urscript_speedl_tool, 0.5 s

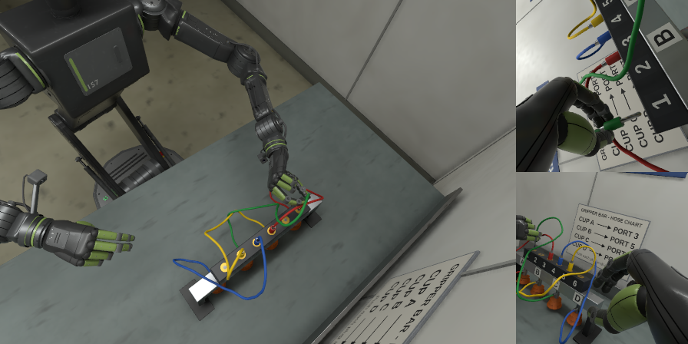R -212 682 183, 70 71 11, 68 -61 -39, 26, tips 15 26 125, 24 67 125, 7 67 125, -10 40 66, -21 39 59. L 202 692 306, 78 7 -63, 61 14 78, 7, tips 14 -34 125, 24 -57 126, 6 -56 125, -10 -43 56, -22 -41 51. Base. Camera 919, 11 87 48, 99 -12 0

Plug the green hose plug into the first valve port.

speedl(in_tool([0.000, 0.000, 0.000, 0.00, 0.00, 0.00]), a=5) # right
rq_move(187) # right
set_thumb([0.000, 0.000, 0.000]) # right
set_index([0.000, 0.000, 0.000]) # right
set_middle([0.000, 0.000, 0.000]) # right
set_ring([0.000, 0.000, 0.000]) # right
set_little([0.000, 0.000, 0.000]) # right
speedl(in_tool([0.023, 0.003, 0.002, -0.02, 0.04, -0.01]), a=5) # left
rq_move(255) # left
set_thumb([0.000, 0.000, 0.000]) # left
set_index([0.000, 0.000, 0.000]) # left
set_middle([0.000, 0.000, 0.000]) # left
set_ring([0.000, 0.000, 0.000]) # left
set_little([0.000, 0.000, 0.000]) # left
set_base([0.000, 0.000, 0.000])
